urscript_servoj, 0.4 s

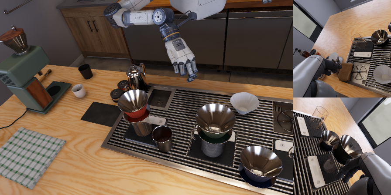R joints -20 74 17 128 51 -62 38, 407 -316 228, 9 -2 -100, 100 -2 9, 30, tips 15 25 125, 24 69 125, 6 70 125, -10 40 66, -21 39 60. L joints 114 13 -79 109 -100 102 -87, 381 -44 418, 0 0 -100, -100 0 0, 96, tips 15 12 123, 21 -106 124, 4 -106 125, -13 -107 122, -28 -104 102. Torso joints 817. Camera 913 -586 702, -71 14 -69, 38 90 -20
servoj([-0.3473, 1.2937, 0.3013, 2.2327, 0.8844, -1.0837, 0.6671]) # right
rq_move(176) # right
set_thumb([0.015, 0.025, 0.125]) # right
set_index([0.024, 0.069, 0.125]) # right
set_middle([0.006, 0.070, 0.125]) # right
set_ring([-0.010, 0.040, 0.066]) # right
set_little([-0.021, 0.039, 0.060]) # right
servoj([1.9873, 0.2298, -1.3752, 1.9003, -1.7400, 1.7753, -1.5106]) # left
rq_move(0) # left
set_thumb([0.015, 0.012, 0.123]) # left
set_index([0.021, -0.106, 0.124]) # left
set_middle([0.004, -0.106, 0.125]) # left
set_ring([-0.013, -0.107, 0.122]) # left
set_little([-0.028, -0.104, 0.102]) # left
set_torso([0.817])

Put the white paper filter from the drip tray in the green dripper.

servoj([-0.0036, 1.1051, -0.2342, 2.2582, 0.4452, -1.1102, 0.8722]) # right
rq_move(194) # right
set_thumb([0.015, 0.027, 0.124]) # right
set_index([0.024, 0.065, 0.125]) # right
set_middle([0.006, 0.066, 0.125]) # right
servoj([1.9870, 0.2316, -1.3745, 1.9001, -1.7394, 1.7748, -1.5123]) # left
